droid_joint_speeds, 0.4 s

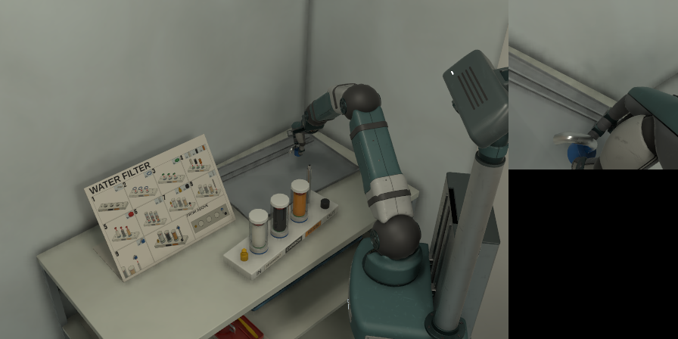R joints 66 45 86 11 0, 352 -605 131, 0 0 -100, 41 -91 0, 11, tips 16 29 124, 16 66 125, 7 45 63. Torso joints 691. Base. Camera 204 1141 1378, 14 -78 -61, -99 -16 -1

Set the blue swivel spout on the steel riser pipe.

[-0.04, -0.67, 0.76, -0.10, 0.00, 1.00, 0.000, 0.000, 0.000, 0.000, 0.000, 0.000, 0.000, 0.000, 0.000, 0.000, 0.000, 0.000, 0.000]
